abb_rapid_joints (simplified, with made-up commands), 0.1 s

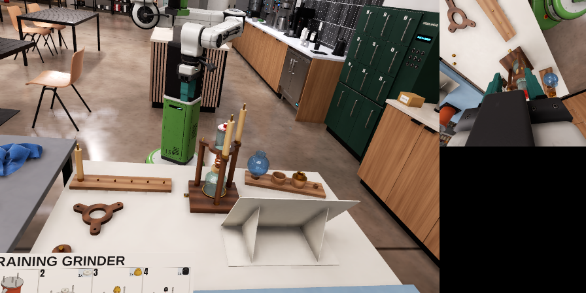R joints -125 93 96 125 -89 -83 85, 477 298 442, 0 0 -100, -100 -8 0, 50. Torso joints 606. Base. Camera 1464 766 818, -85 -26 -47, -37 92 15
MoveAbsJ [-124.7,93.1,95.7,125.1,-89.2,-83.4,85.4], v10, fine, tool0;
g_MoveTo 49.9;
Set_torso [606.2];
Set_base [0.0,0.0,0.0];

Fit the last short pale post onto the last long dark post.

MoveAbsJ [-118.6,91.0,97.2,129.8,-86.3,-83.4,71.4], v400, fine, tool0;
